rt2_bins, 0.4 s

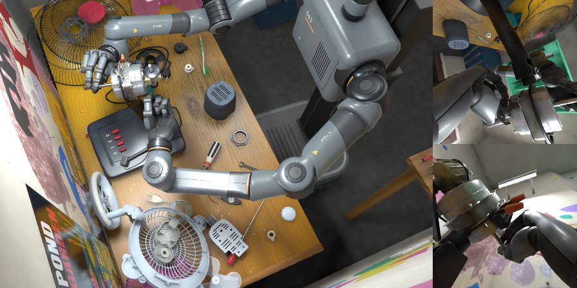R 758 -36 397, 48 88 4, 2 -5 100, 1, tips 17 36 123, 24 53 124, 6 53 124, -14 43 56. L 626 13 370, -4 -81 59, 45 51 73, 0, tips 17 -38 107, 24 -50 109, 6 -45 65, -13 -43 58. Base. Camera 675 587 1384, -16 -35 -93, -94 33 4

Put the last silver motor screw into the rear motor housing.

0 128 128 128 128 128 128 254 128 128 128 128 128 128 128 128 128 128 128 128 129 128 129 128 128 128 255 128 128 128 128 128 128 128 128 128 128 128 128 128 128 128
